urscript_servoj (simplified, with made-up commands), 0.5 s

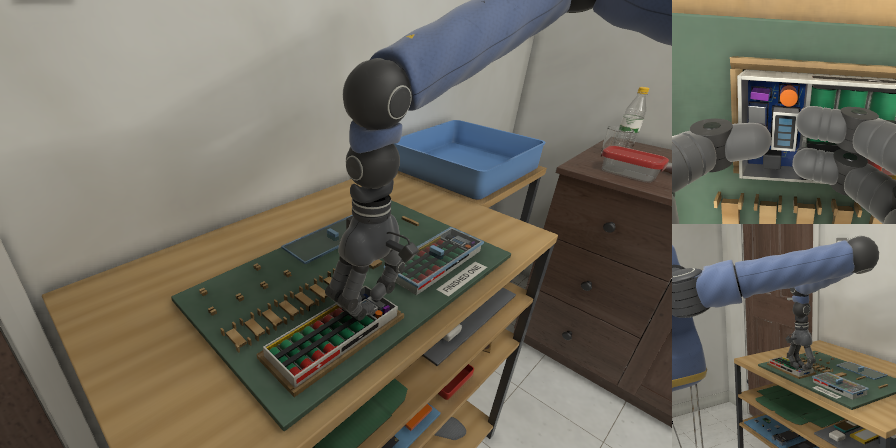R joints 104 32 -115 119 -71 3 87, 642 -127 40, -1 -2 -100, 5 100 -2, 15, tips 0 -20 160, 15 17 160, -15 17 159. Torso joints 638. Base. Camera 288 308 520, 61 -61 -50, -70 -71 1
servoj([1.8222, 0.5630, -2.0095, 2.0713, -1.2332, 0.0483, 1.5153])
rq_move(230)
set_thumb([0.000, -0.020, 0.160])
set_index([0.015, 0.017, 0.160])
set_middle([-0.015, 0.017, 0.159])
set_torso([0.638])
set_base([0.000, 0.000, 0.0000])

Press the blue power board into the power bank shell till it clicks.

servoj([1.8389, 0.5706, -2.0080, 2.1063, -1.2263, 0.0064, 1.3970])
rq_move(228)
set_index([0.015, 0.019, 0.160])
set_middle([-0.015, 0.018, 0.160])
set_base([0.000, 0.000, 0.0001])
